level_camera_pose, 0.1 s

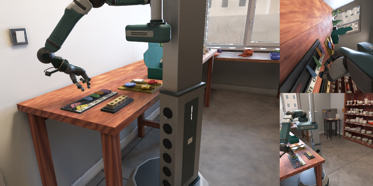R -286 305 1019, 46 85 -24, 59 -9 80, 12, tips 15 28 124, 16 65 125, 6 43 74. Base. Camera 384, -1 32 95, 100 3 0
R428576505546585476559491580012t500500500i500500500m500500500 B500500500

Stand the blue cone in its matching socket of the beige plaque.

R429584503546586477558491581011
